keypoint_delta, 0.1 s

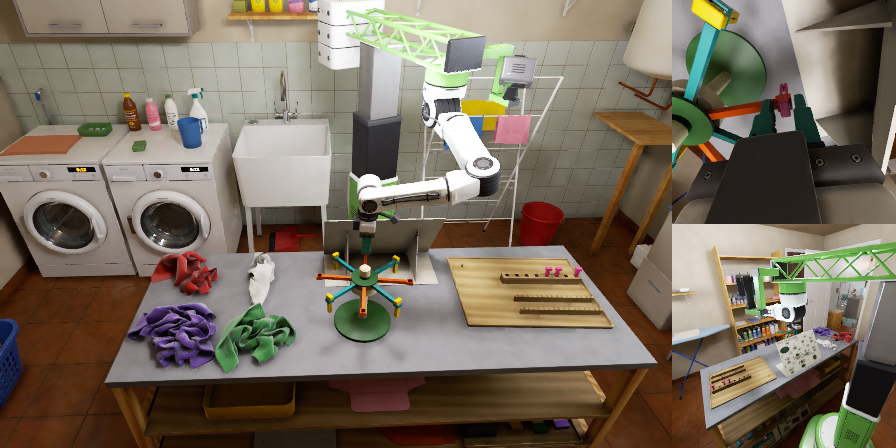R 106 870 1151, 0 100 0, 8 0 100, 26. Base. Camera 1074, 0 56 83, 100 0 0

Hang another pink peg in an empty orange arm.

R500491500
